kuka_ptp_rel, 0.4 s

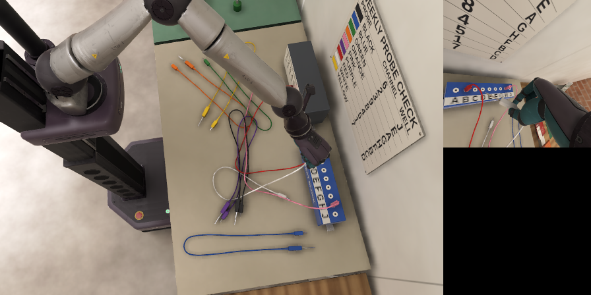R joints 0 59 -26 77 -12 19 37, 663 -243 248, -11 -14 -98, 77 -64 1, 2, tips 19 34 125, 17 58 126, 7 45 62, -10 43 56, -22 42 51. Torso joints 935. Base. Camera 422 -490 1168, 0 33 -94, 99 -14 -5

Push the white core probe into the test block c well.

PTP_REL {A1 -9.90, A2 6.53, A3 -9.02, A4 -2.38, A5 -10.80, A6 -3.65, A7 -5.49}
GRIP(0.3)
SET_thumb({thumb_x -0.2, thumb_y 4.2, thumb_z -2.1})
SET_index({index_x 0.9, index_y -4.7, index_z -2.1})
